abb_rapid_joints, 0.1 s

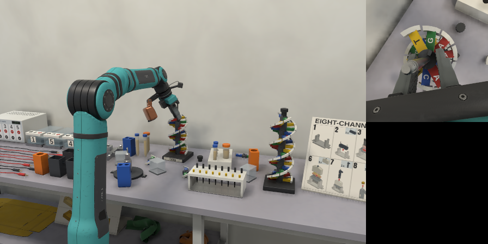R joints -19 4 90 -21 67 -130, 759 165 216, 42 -21 -88, -43 -90 1, 27. Base. Camera -494 -777 590, 78 57 -25, 58 -81 -1
MoveAbsJ [-19.3,4.0,90.1,-21.4,66.6,-130.2], vmax, fine, tool0;
g_MoveTo 26.7;
Set_base [0.0,0.0,0.0];

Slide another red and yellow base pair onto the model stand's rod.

MoveAbsJ [-19.2,4.0,90.6,-21.4,66.2,-130.0], vmax, fine, tool0;
g_MoveTo 0.0;
Set_base [0.1,0.1,0.0];
